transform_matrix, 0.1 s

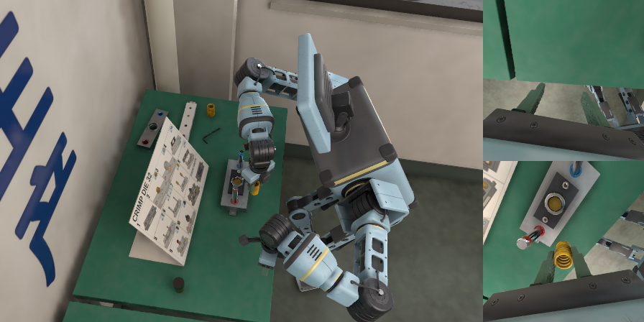R 404 57 972, 1 0 -100, -86 -50 -1, 31. L 422 338 976, -1 1 -100, -45 -89 0, 70. Base. Camera 679 842 2260, -16 -57 -81, -98 18 6
right matrix: 0.502 -0.865 0.008 0.404 -0.865 -0.502 0.000 0.057 0.003 -0.007 -1.000 0.972; gripper: 0.031
left matrix: 0.892 -0.452 -0.005 0.422 -0.452 -0.892 0.008 0.338 -0.008 -0.005 -1.000 0.976; gripper: 0.070
base: 0.000 0.000 0.000

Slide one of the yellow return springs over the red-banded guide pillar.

right matrix: 0.369 -0.929 0.008 0.425 -0.929 -0.369 -0.001 0.043 0.003 -0.007 -1.000 1.017; gripper: 0.000
